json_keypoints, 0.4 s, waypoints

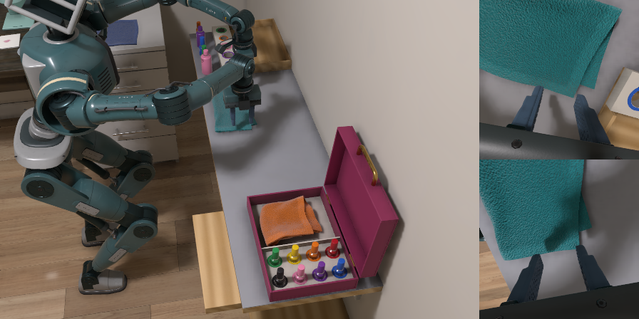R 535 -147 845, 0 1 -100, 100 1 0, 45. L 576 72 859, 0 -1 -100, -8 100 -1, 43. Base. Camera 323 -1381 1910, 12 70 -70, 99 -17 -1
{"right": {"points": [534.6, -148.0, 965.1, 502.3, -147.5, 845.0, 567.7, -147.1, 845.2]}, "left": {"points": [575.7, 72.6, 978.8, 573.7, 103.2, 858.6, 578.8, 40.7, 859.0]}, "base": [0.0, 0.0, 0.000]}

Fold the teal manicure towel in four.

{"right": {"points": [534.5, -151.2, 937.9, 502.3, -150.8, 817.7, 567.7, -150.6, 818.0]}, "left": {"points": [583.8, 68.4, 938.2, 582.8, 100.0, 818.3, 583.6, 37.4, 818.1]}, "base": [0.0, -0.1, 0.000]}
